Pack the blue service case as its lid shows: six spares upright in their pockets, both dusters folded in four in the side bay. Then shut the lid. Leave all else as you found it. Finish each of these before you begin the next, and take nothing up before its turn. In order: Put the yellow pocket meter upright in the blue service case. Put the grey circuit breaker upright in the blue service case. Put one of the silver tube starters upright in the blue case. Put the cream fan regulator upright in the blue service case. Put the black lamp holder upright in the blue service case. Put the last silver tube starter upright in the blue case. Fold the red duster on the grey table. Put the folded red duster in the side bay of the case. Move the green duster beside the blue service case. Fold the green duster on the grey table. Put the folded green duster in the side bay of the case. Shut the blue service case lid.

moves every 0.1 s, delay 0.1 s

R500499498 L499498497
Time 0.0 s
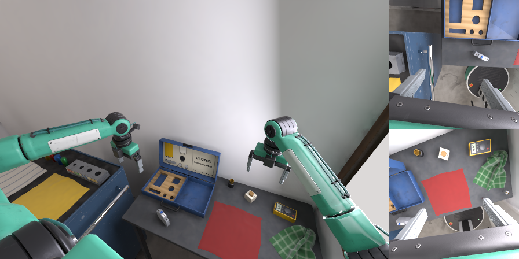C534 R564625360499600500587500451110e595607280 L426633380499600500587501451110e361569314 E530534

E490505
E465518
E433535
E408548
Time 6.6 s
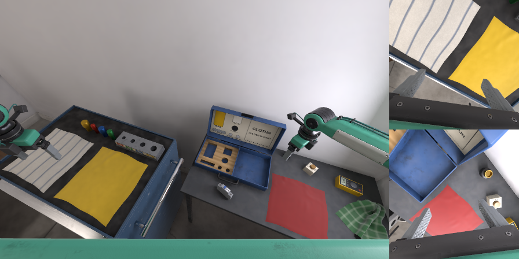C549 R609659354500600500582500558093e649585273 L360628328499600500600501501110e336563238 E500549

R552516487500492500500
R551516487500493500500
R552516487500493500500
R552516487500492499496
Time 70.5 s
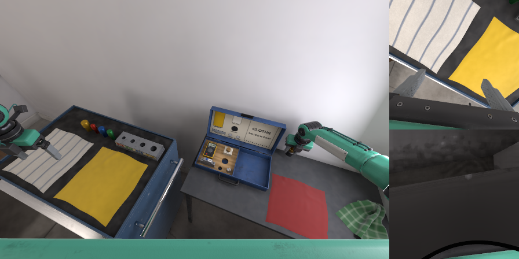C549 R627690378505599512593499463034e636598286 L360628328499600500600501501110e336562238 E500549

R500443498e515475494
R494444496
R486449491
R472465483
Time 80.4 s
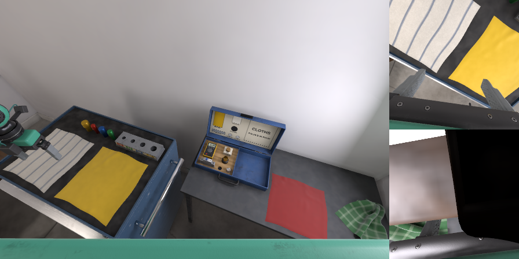C549 R687687263517598494465500406048e660547236 L360628328499600500600501501110e335561239 E500549

hold
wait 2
R499500499
R498500499
hold
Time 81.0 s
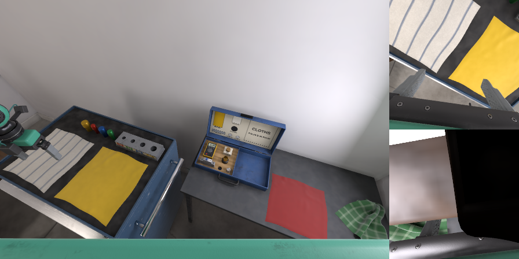C549 R687687263517598494465500406048e660547236 L360628328499600500600501501110e335560239 E500549

hold
hold
R500509498
R499519497
R498525497
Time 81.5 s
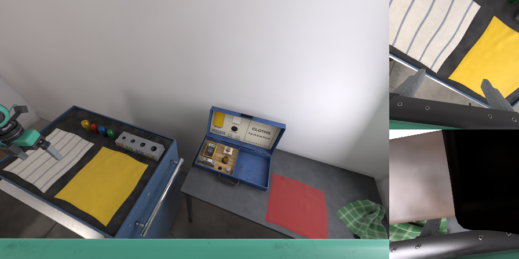C549 R687688263517598494465500406048e660548236 L360628328499600500600501501110e336560239 E500549

R500524498
R500520499
R500513499
R499506499
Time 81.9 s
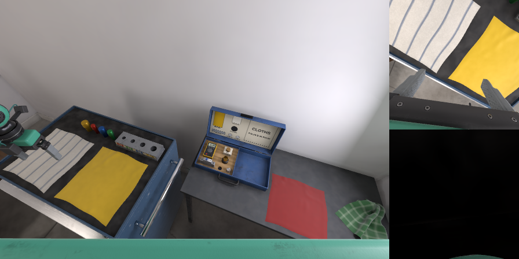C549 R687699262517598494465500406048e660557238 L360628328499600500600501501110e335560239 E500549

hold
hold
R500499499500500500460
R500499499500500500460
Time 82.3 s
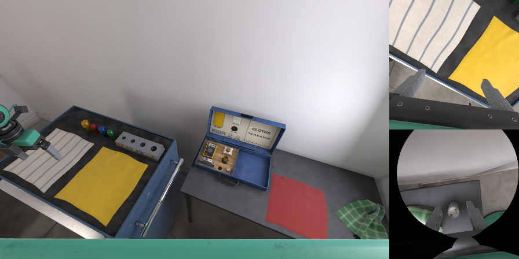C549 R687701262517598494465500406048e660559239 L360628328499600500600501501110e336560239 E500549

R500499499500500500460
R500499499500501500473
hold
R499500500500500500500
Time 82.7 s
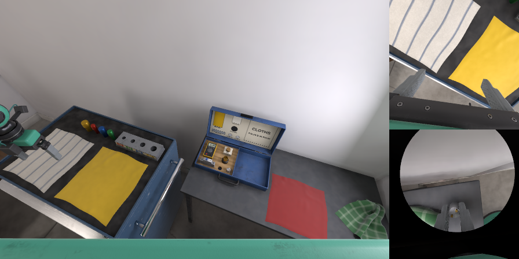C549 R687700262517598493464500407019e660559239 L360628328499600500600501501110e335560239 E500549

hold
R500499499
hold
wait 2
R500485499
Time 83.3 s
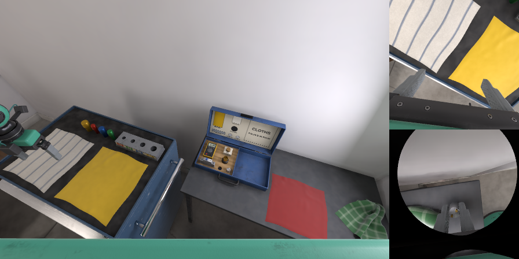C549 R687701262517598493464500407019e660559239 L360628328499600500600501501110e335560239 E500549

R497470501500499500500
R486462508500494500500
R473466516500488500500
R462479524500484500500
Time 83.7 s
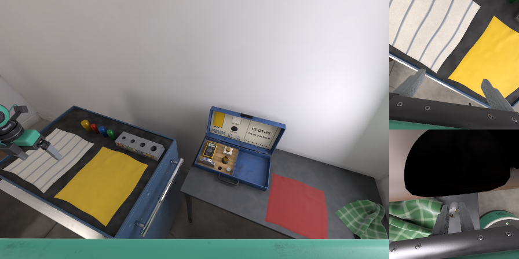C549 R684690264517598494468500405019e660550237 L360628328499600500600501501110e335560239 E500549

R454493528500481500500
R451500531500479500500
R451501532501478501500
R451500530500478501500
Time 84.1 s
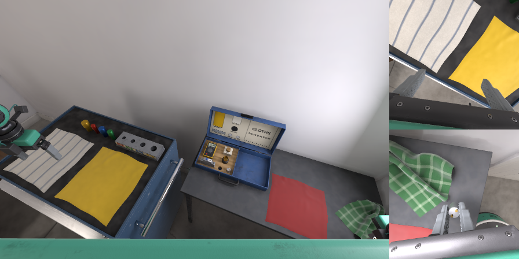C549 R664685277519598499499500400019e660547236 L360628328499600500600501501110e336560239 E500549

R450499530500478500500
R451499530501479500500
R450500531501479500500
R451500530500479500500
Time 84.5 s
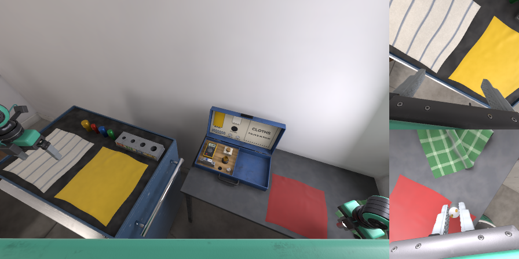C549 R645685288517598505528500404019e661555239 L360628328499600500600501501110e336560239 E500549

R451500530500479500500
R450500531500478501500
R451500530500479501500
R451499530500479500500
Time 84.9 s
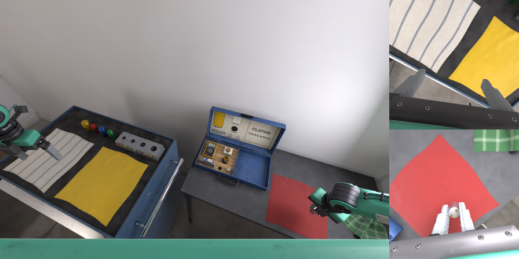C549 R623685302515598510557500418019e660568244 L360628328499600500600501501110e336561239 E500549

R450500530500479500500e489536525
R450500530500479500500
R451499530501479500500
R451499529501478500500
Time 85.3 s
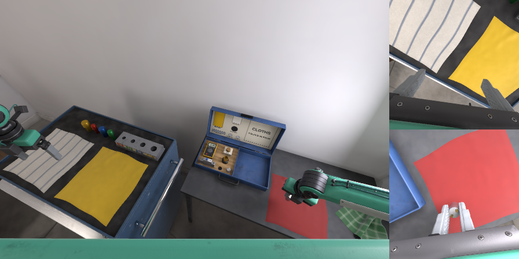C549 R599685316510598514582500443019e655584253 L360628328499600500600501501110e336560239 E500549

R450500529500478500500
R450500529500479500500
R450499530500479500500e475525537
R450499530500479500500
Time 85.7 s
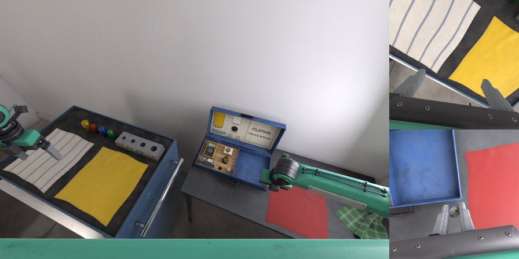C549 R580685328506598517595500468019e646598266 L360628328499600500600501501110e336561239 E500549

R451499529500479500500
R451500529500478500500
R450499529500478500500
R451499528501479501500
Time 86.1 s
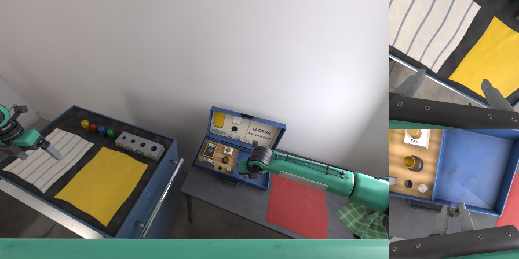C549 R556685342500598517600499505019e634607282 L360628328499600500600501501110e336561239 E500549

R451500529501479501500e463507537
R455503527500480500500
R461507523500482500500
R476514513500489500500
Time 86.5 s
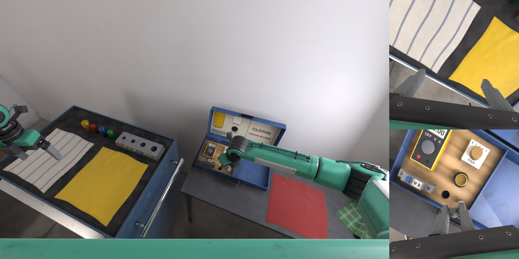C549 R535687354494598517594500535019e618611297 L360628328499600500600501501110e336561238 E500549

R491519504
R499513500
hold
R501499499
